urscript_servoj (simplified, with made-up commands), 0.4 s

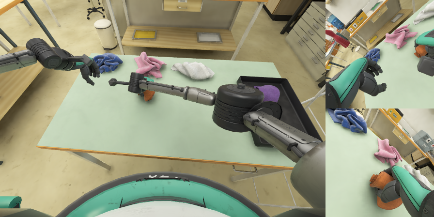R joints 61 -3 -89 57 22 -67 82, 546 100 815, 2 -1 -100, 99 -10 2, 13, tips 17 38 120, 21 66 124, 4 68 124, -13 68 122, -28 70 109. L joints 82 70 -95 104 58 -45 41, 525 300 942, 0 0 -100, -99 12 0, 32, tips 15 -23 124, 21 -70 125, 4 -70 125, -12 -71 122, -27 -72 109. Torso joints 328. Base. Head 0 54. Camera 93 0 1371, 54 0 -84, 0 -100 0
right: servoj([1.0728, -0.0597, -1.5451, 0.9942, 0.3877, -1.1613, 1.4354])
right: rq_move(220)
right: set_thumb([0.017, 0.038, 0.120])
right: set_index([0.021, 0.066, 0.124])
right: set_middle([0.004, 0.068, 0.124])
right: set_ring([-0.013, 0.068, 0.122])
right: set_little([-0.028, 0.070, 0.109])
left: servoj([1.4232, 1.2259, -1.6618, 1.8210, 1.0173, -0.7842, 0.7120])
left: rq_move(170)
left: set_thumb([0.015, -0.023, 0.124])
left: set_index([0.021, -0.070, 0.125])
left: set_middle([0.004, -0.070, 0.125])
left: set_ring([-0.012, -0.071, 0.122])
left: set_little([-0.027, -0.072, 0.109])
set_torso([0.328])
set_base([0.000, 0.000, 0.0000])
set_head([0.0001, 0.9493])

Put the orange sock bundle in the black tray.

right: servoj([1.0721, -0.0622, -1.5449, 0.9888, 0.3904, -1.1598, 1.4332])
right: rq_move(210)
right: set_thumb([0.015, 0.031, 0.123])
right: set_index([0.021, 0.063, 0.124])
right: set_middle([0.004, 0.066, 0.124])
right: set_ring([-0.013, 0.061, 0.122])
right: set_little([-0.027, 0.064, 0.109])
left: servoj([1.4233, 1.2254, -1.6618, 1.8200, 1.0180, -0.7840, 0.7114])
left: set_middle([0.004, -0.071, 0.125])
left: set_little([-0.028, -0.072, 0.109])
set_base([0.000, 0.000, -0.0001])
